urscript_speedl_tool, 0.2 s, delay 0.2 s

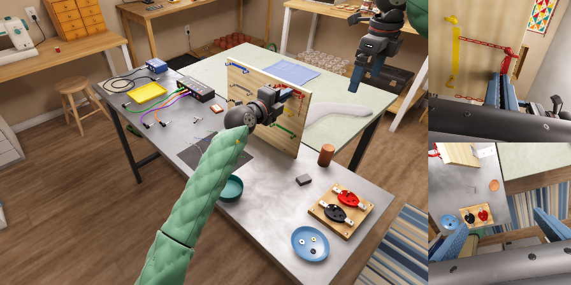R 386 351 621, 0 100 0, 76 0 65, 110. L 208 427 690, 76 0 65, 0 -100 0, 4. Camera 687, -3 67 74, 100 5 0

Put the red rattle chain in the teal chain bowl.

speedl(in_tool([0.000, 0.000, 0.000, 0.00, 0.00, 0.00]), a=5) # right
rq_move(0) # right
speedl(in_tool([-0.002, 0.161, -0.010, 0.21, 0.00, 0.01]), a=5) # left
rq_move(254) # left
